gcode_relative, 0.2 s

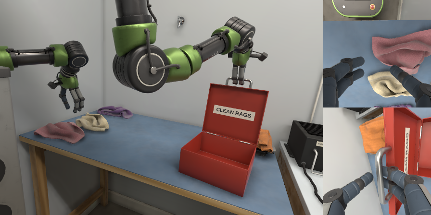R 584 -453 327, 51 -7 -86, -85 12 -52, 6, tips 0 -15 144, 12 7 146, -12 8 146. L 331 181 161, 13 0 -99, 9 100 1, 44, tips 0 31 146, 12 -30 146, -12 -30 147. Base. Camera -257 -480 397, 89 38 -25, 41 -91 7

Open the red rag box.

T1 G91 G1 X3.0 Y-0.3 Z2.4 A-0.1 B0.2 C0.0 S21.5
T1 M100 (thumb) 0.0 2.7 0.2
T1 M100 (index) 0.0 5.7 0.7
T1 M100 (middle) 0.0 2.5 0.1
T2 G91 G1 X0.0 Y0.0 Z0.0 A0.0 B0.0 C0.0 S43.9
